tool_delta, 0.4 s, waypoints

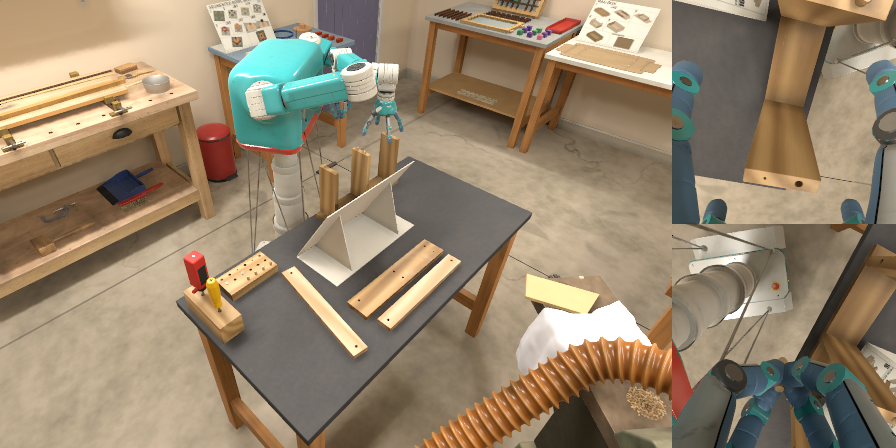R 22 736 1509, -1 100 1, 42 1 -91, 1, tips 0 -7 122, 4 0 121, 0 8 122, -12 0 124. L 180 761 1430, 0 100 -1, -97 -1 -23, 126, tips 0 73 123, 73 0 123, 0 -73 123, -73 0 123. Base. Camera 1033, 0 65 76, 100 -1 0

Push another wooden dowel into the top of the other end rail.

R502501500500500500499t500512493i484500490m493489494r525494483 L501499501500500500500t500500500i500500500m500500500r500500500 B576498577
